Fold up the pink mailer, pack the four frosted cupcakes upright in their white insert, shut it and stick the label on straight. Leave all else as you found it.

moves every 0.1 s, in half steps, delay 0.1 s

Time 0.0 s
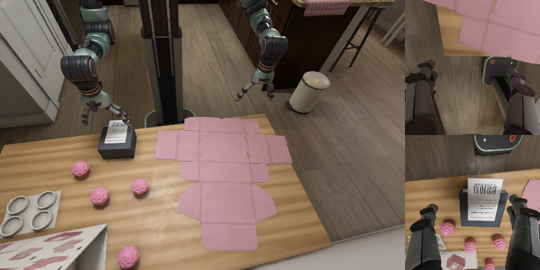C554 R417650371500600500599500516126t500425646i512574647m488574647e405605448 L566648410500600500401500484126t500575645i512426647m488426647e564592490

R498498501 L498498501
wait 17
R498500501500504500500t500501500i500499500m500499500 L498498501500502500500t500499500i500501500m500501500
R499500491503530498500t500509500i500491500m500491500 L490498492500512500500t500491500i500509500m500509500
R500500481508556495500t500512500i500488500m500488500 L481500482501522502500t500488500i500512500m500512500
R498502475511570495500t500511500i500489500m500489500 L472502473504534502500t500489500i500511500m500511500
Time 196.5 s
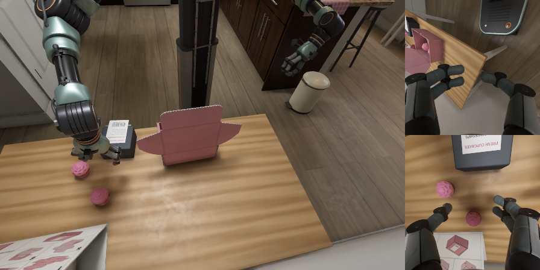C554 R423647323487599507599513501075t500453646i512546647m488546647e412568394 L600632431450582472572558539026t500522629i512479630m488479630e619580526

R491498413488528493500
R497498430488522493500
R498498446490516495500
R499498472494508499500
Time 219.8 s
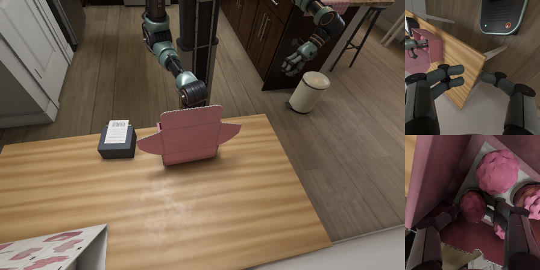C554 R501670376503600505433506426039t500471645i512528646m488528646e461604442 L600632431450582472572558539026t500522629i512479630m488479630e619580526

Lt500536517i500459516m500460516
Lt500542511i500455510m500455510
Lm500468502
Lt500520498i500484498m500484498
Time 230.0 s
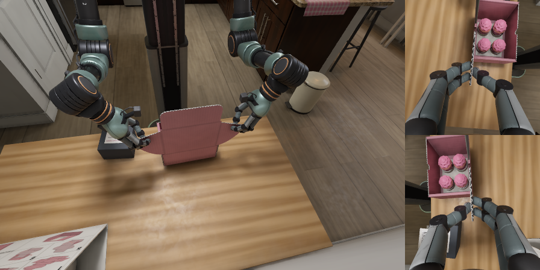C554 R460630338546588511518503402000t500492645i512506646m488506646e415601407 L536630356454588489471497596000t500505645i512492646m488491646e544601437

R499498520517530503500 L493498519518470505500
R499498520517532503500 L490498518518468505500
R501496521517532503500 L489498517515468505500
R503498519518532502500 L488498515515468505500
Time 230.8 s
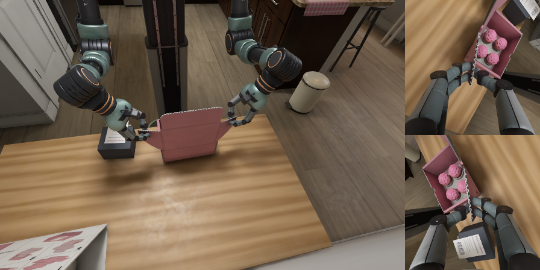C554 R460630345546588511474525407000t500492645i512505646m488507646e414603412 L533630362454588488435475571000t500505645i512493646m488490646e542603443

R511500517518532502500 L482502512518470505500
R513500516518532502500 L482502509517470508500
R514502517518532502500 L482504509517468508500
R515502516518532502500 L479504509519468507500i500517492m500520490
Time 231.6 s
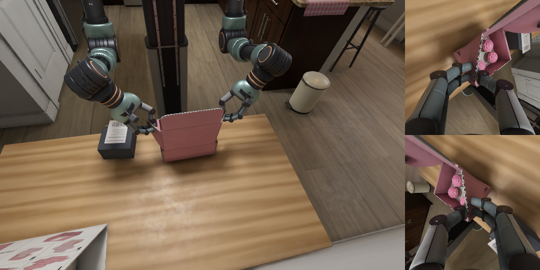C554 R464629351547588510435543438000t500491646i512505645m488506646e419604418 L526629366453588487413458526000t500507646i512493645m488491646e536604446

R517506515518530502500 L480508506519470507500
R519506514519530504500 L477510505519470507500
R520508513521532503500 L476510504519468507500i500516493
R520508513520532501500 L478510503519468507500
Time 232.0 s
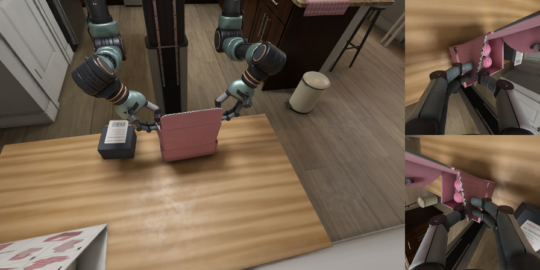C554 R468629354548588509420547463000t500490646i512505645m488506646e424605422 L522629366453587486412453497000t500508646i512493645m488491646e530604447

R519510514520532501500 L476512504520468508500
R515514519512526497500i500484494m500481490 L478518510510474508500
R510522529497516492500 L481526522494484506500t500472483i500516495m500518491
R504530538485508488500 L483534535481490503500
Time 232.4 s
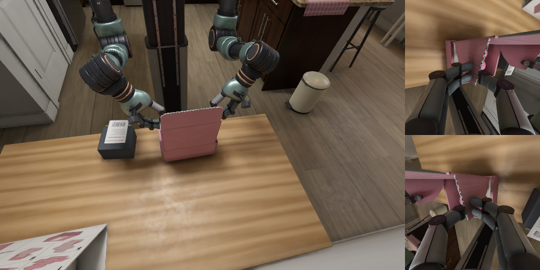C554 R470630356549587504414549485000t500489646i512505645m488506646e427605429 L518630367454587482416451476000t500509646i512493644m488491646e524605452

R499536542477502487500 L483538540472496501500
R497538540472498487500 L486538538470500498500
R498538533472496487500 L489540531473502499500
R498542525475494488500 L492542524473504499500
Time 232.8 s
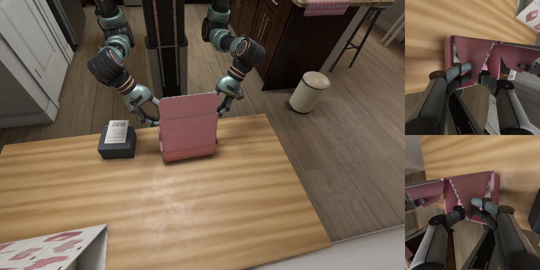C554 R469636364554583485417550476000t500489646i512506645m488506646e423604451 L516636375458582462415449484000t500508646i512492645m488491646e517604473

R498544523476494489500 L495544522473508499500
R498540518479492490500t500529482i500484494 L496542519475508498500
R498534516483492492500 L498536516480506499500
R498528511488492493500 L498528511487506499500
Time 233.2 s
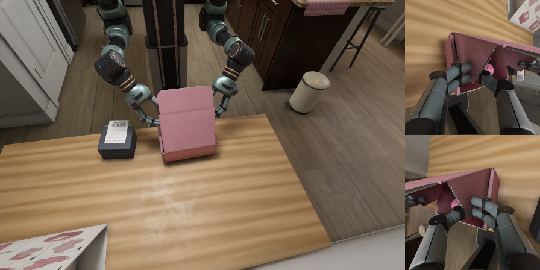C554 R468642368559575471420548464000t500489646i512506645m488506646e418601464 L515642379460575447413452497000t500508646i512492646m488491646e516601487

hold
R504510499503496498500
hold
hold
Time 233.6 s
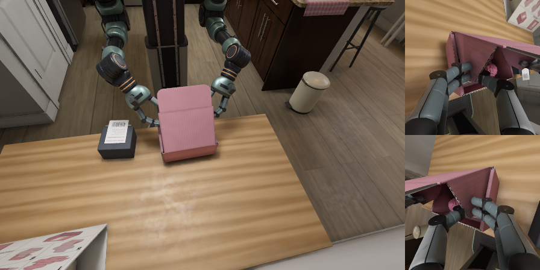C554 R467644369560573467421546460000t500489646i512506645m488506646e418600466 L515644380461573444412453501000t500508646i512492646m488491646e516600489

hold
Ri500485495 Lt500471482
R503506501
R503502501511496498500 L498502501507504507500
R504498502513496498500 L498498501512504507500
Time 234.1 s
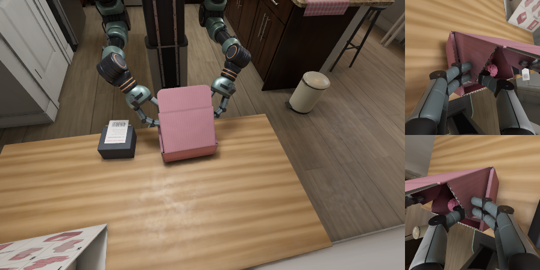C554 R467644369560574468421547461000t500489646i512506645m488506646e418600465 L515644380461573444412453500000t500508646i512492646m488491646e516600489

R504496502513496498500 L498496501512502507500
R503498501513496498500 L497498499512502507500
R503498501 L497500499
R504502499508496497500 L499502498506504506500
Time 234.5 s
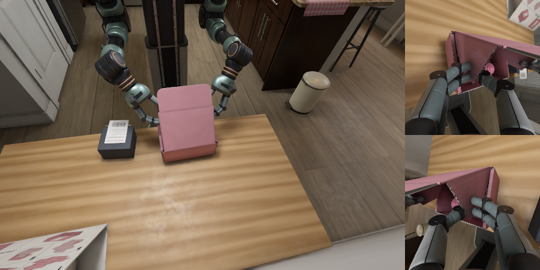C554 R467642369559576472420548463000t500489646i512506646m488506646e418601464 L515642381460576448412452497000t500508646i512492646m488491646e516601487

R504504499508496497500
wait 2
Rt500523487i500489496m500485493 Lt500477487i500512495m500514494
Rt500508497i500496499m500495498 Lt500492496i500504498m500505498
Rt500499500i500501500m500501500 Lt500501500i500499500m500499500
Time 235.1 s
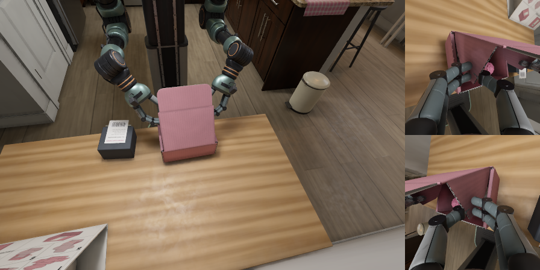C554 R467642369558576473420548464000t500489646i512506646m488506646e419601463 L515642381460576449412452497000t500509646i512492646m488491646e516601486

Rt500498500i500502500m500502500 Lt500502500i500498500m500498500
Rt500497499i500504500m500504500 Lt500503500i500496501m500496500
R502502499t500497499i500505500m500505500 Lt500503499i500495500m500495500
Rt500490499i500514501m500515500 Lt500513499i500486501m500486501
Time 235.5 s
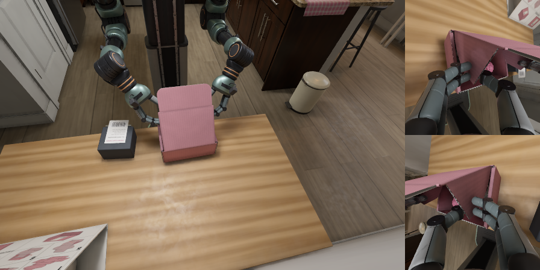C554 R468643370560576475421550464006t500485646i512508645m488509646e417601462 L515643381458576450413450497006t500512647i512489646m488488646e518602486

Rt500492500i500515501m500515500 L498500501501500502500i500485501m500485501
Rt500495500m500515500 Lt500508500i500489501m500486501
Ri500504501 Li500499500m500494500
Rm500502500 Lt500499500m500502500
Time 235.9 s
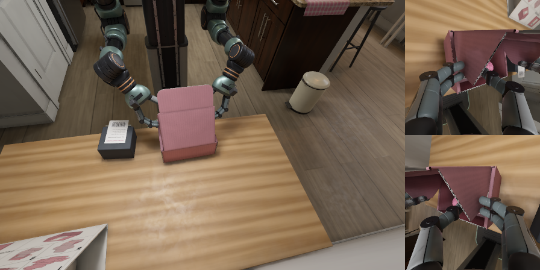C554 R468643369560576475421550464029t500477646i512523646m488525646e417602462 L515643381457576451414450497032t500523646i512475647m488473647e518602486

Ri500498500m500496500 Li500504500m500506500
R498498501i500498500 L501496502
R492488505i500498500 L504488507i500504500
R484478508i500498500 L510478515
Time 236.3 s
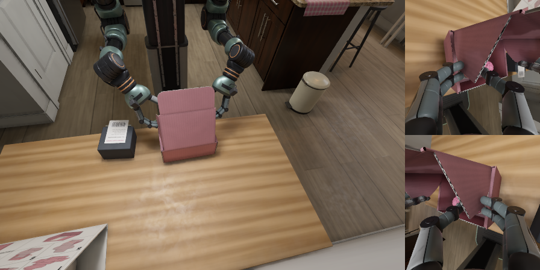C554 R468642369560576475422550464028t500477646i512522647m488523646e416601462 L515642381457576451414450497028t500522646i512477647m488478647e519602486

R478472510 L513474520i500504499m500501500
R473472510 L519472521
R455474508 L536472526
R433472503 L557474532
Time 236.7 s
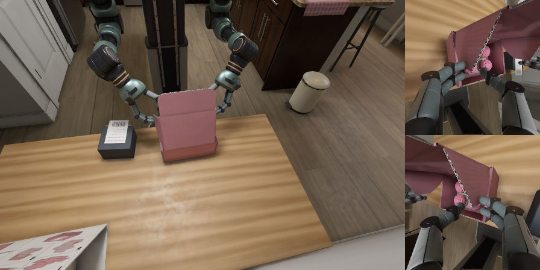C554 R463637371560576475421550464027t500477646i512521647m488522646e410601462 L518638384457576451414450497026t500522646i512480647m488479647e524601489

R432466502497496499500i500501500 L561468532497506499500i500499500
R446462502496490501500 L551460524497514499500
R461462499491478501500 L540458514494526499500
R480468499482458502500 L525466498487546499500
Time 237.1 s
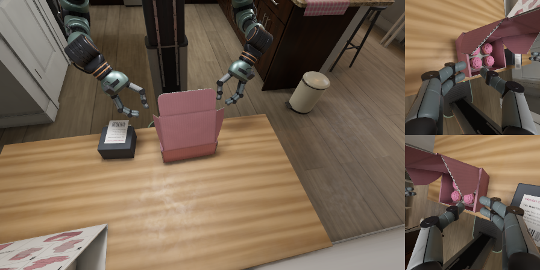C554 R450630372561576476423549460027t500477646i512521647m488522646e379594456 L530631390455576452413450502026t500522646i512480646m488479647e556594497

R495474496472442501500 L512476485481562500500i500499500
R501482494468436499500 L507482481477566501500
R501488494467434498500 L505484482472566504500
R501492494467436493500 L506486484469564508500
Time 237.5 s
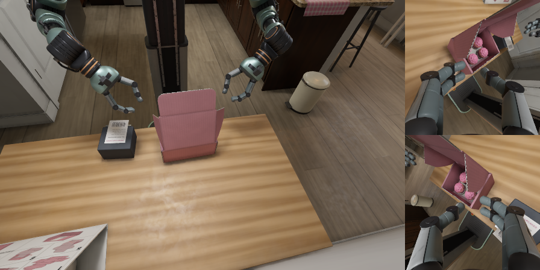C554 R448624371568573489449536422027t500477646i512521647m488522646e364587442 L533624388436569467425454548026t500522646i512479646m488479647e573591485

R502492496465436490500 L506488484464562511500
R504494495462436486500 L505490485459560515500
R504496495461438485500 L503490483456556517500
R504498495460440483500 L503490483454552518500
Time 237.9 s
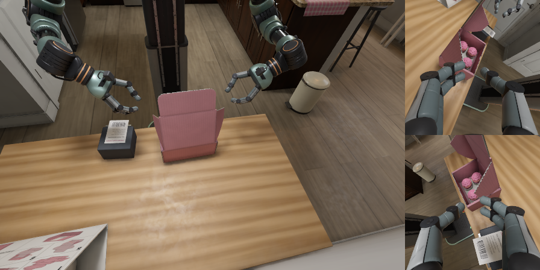C554 R449623370574567503488517402027t500477646i512521647m488522646e366589437 L534622385420557481455465582026t500522646i512479646m488479647e572594475

R505498497465450483500 L503490483452550522500
R502498499481474489500 L503488486450546526500
R501498502493492497500 L503486486447540528500
L503484486446536531500
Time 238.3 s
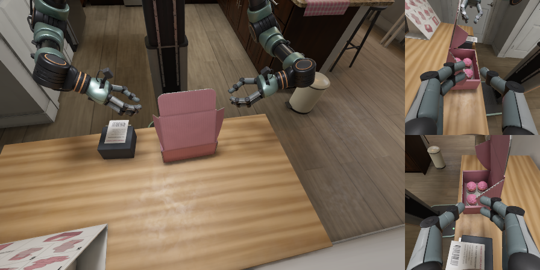C554 R450623369578561514522493403027t500477646i512521647m488522646e370592433 L535619381407535498497499600026t500522646i512479646m488479647e567597457

L498478487449530531500
L491468489455524527500
R498500501 L481464496469514518500
L471472503484506508500
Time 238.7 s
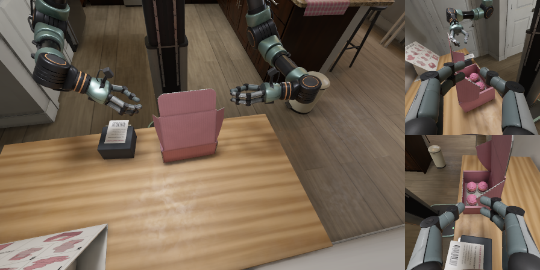C554 R450623369578561514523493403027t500477646i512521647m488522646e370592433 L534614379402517508513531594026t500522646i512479646m488479647e565597449

L467482507495502503500
hold
R499498503
hold
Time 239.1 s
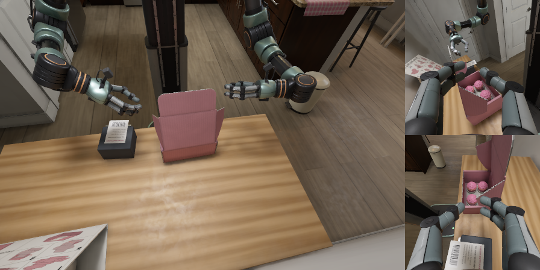C554 R450623369578561514523493403027t500477646i512521647m488522646e370592433 L529610379401513509514538591026t500522646i512479646m488479647e562599449

hold
L499498503
hold
hold
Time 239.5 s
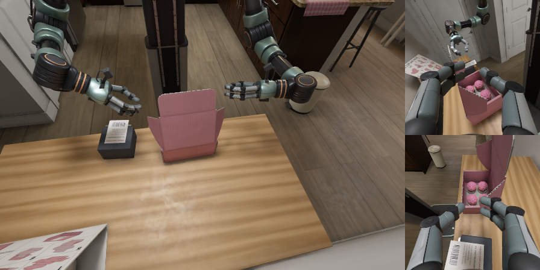C554 R450623369578561514523493403027t500477646i512521647m488522646e370592433 L529610379401513509514538591026t500522646i512479646m488479647e562599449

hold
hold
R501498502512514511500t500503499i500498499 L501498504521492481500t500499499i500501500m500501500
R501496502524526522500t500506498i500496499m500497499 L497496507544482464500
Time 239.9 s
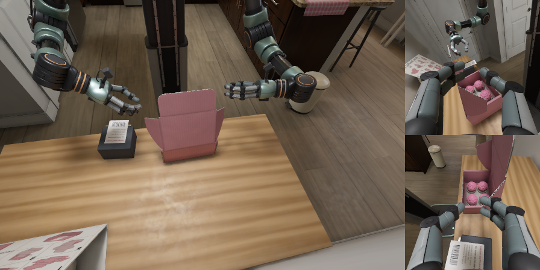C554 R450623369577562514521495402027t500477646i512521647m488522646e370592433 L529610379402515509514536592026t500522646i512479646m488479647e562599449

R504494502526532526500t500503499i500498499m500499500 L497494509551476457500t500499500
R504496502526534526500t500505498i500496499m500496499 L497496509551472457500
R506496501524536525500t500497501i500501501m500500501 L498498508549466461500
R506496498524538525500t500497501 L497500507547462462500
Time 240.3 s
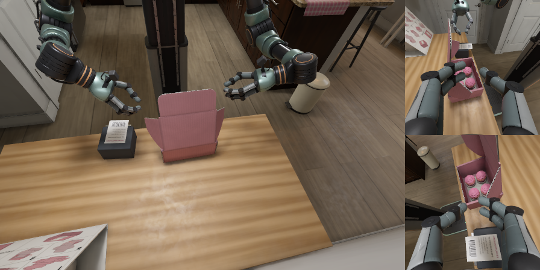C554 R450623369566574509492518402019t500482644i512518646m488519646e376596433 L528611380412547501497493600024t500521646i512480646m488480647e565598456

R508496497523538523500i500502501m500501501 L497502507544458464500
R512496497521538522500 L496504508541454464500
R519496492519538521500 L496506508537450466500
R523498487516536521500 L496510505534446468500
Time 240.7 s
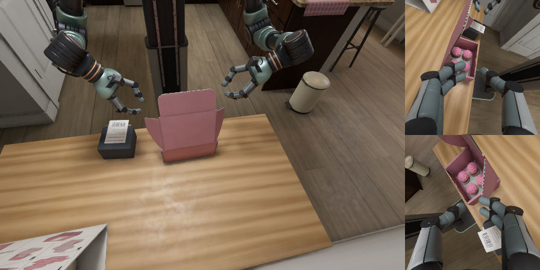C554 R452623368556582505465529411024t500479645i512520647m488520647e386600433 L528612381427567492465471589024t500521646i512480646m488480647e564599460

R525506484510526515500 L496518505531444470500
R526514481505512508500 L496526505526442471500
R521520484502504503500 L495542503519454478500
R513524487 L493554497512466485500
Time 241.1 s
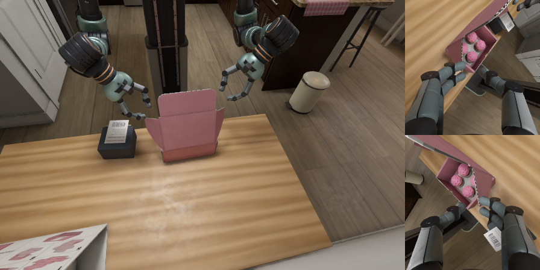C554 R458625363549587502449531420024t500479645i512520647m488520647e408606432 L528619381450585482424467557024t500521646i512480646m488480647e548604463

R510524489 L491552487506482491500
R508520490 L491542479
R506520491 L495534477
R506520494 L498530482
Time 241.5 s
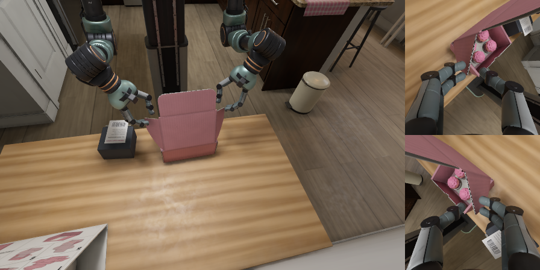C554 R460630361549587502449531420024t500479645i512520647m488520647e411606432 L527628378455587480419469549024t500521646i512480646m488480647e539606462

R504516495 L500526488
R503512498 L497520492
R500506500 L498512497
hold
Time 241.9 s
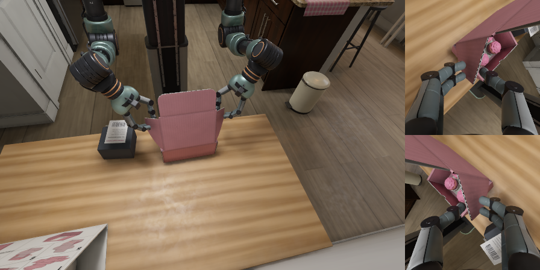C554 R461634360549587502449531420024t500479645i512520647m488520647e413606432 L526634375455587481419469549024t500521646i512480646m488480647e536606461

hold
hold
Rt500504500i500495500m500495500 Lt500494500i500505500m500505500
hold
Rt500505500i500495500m500495500 Lt500494500m500505500
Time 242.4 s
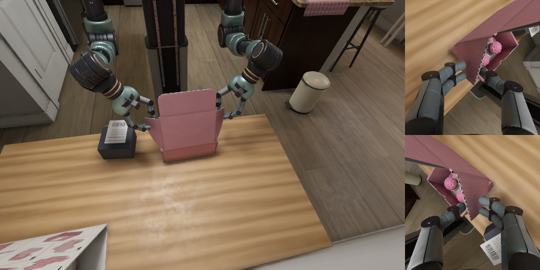C554 R461634360549587502449531420018t500481645i512517647m488517647e412606432 L526634375455587480419469550017t500517646i512483646m488483647e536606461

Rt500504500i500494500m500494500 Lt500494500i500505500m500505500
Rt500504500i500495500m500495500 Lt500494500i500505500m500505500
Rt500504500i500494500m500494500 Lt500494500m500505500
Rt500504500i500494500m500494500 Lt500494500i500505500m500505500
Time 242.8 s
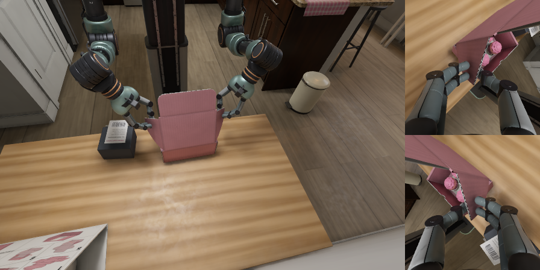C554 R461634360549587502449531420008t500486645i512511647m488512647e412606432 L526634375455587480419469550006t500511646i512488647m488488647e536606461

Rt500504501i500494500m500494500 Lt500499500i500505500m500501500
Rt500505500i500495499m500499499 Lt500500499i500505500
Rt500509496i500493497m500492496 Li500505500m500500499
Rt500518490i500487493m500485493 Lt500491497i500503499m500506498
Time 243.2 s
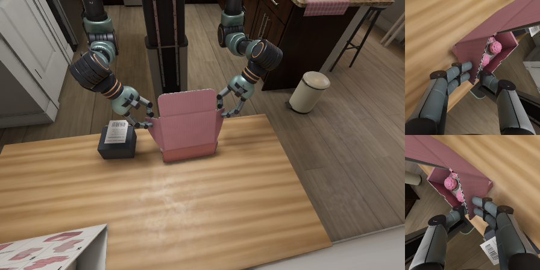C554 R460634360549587502449531420003t500488646i512508647m488510647e412606432 L526634375455587480419469550004t500511646i512491647m488488647e536606461

Rt500524485i500480489m500479489 Lt500481492i500510495m500513495
R501498502m500480490 Lt500473485i500516491m500520491
Rt500524486m500479490 Lt500473484i500519490m500521490
Rm500480490 Li500519490
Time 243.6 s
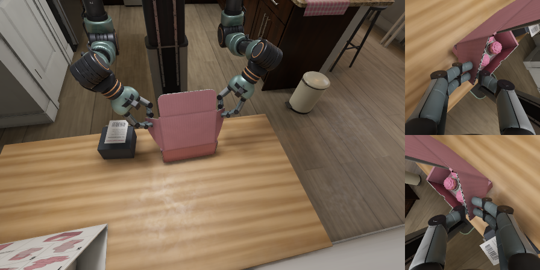C554 R461634360549587502448530420000t500490645i512506646m488508646e413606432 L526634375455587480419469550000t500508646i512492646m488490646e536606461

hold
hold
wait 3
R502498503506506498500 L497498502505494504500
R508496504516518499500 L493496500514482507500
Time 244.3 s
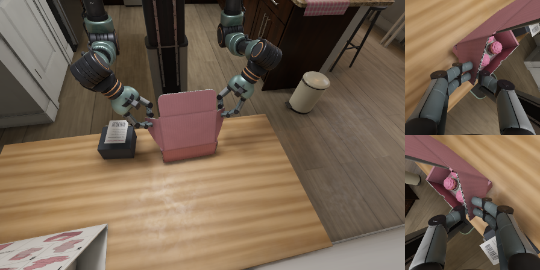C554 R461634360548587501448530420000t500490645i512506646m488508646e413606432 L526634375455587480418470549000t500508646i512492646m488490646e536606461

R512494504522526500500 L487496499521472510500
R515496505524530501500 L484496498521470510500
R514498507524530501500 L484498498521470510500
R515500509524530501500 L484500501521468510500
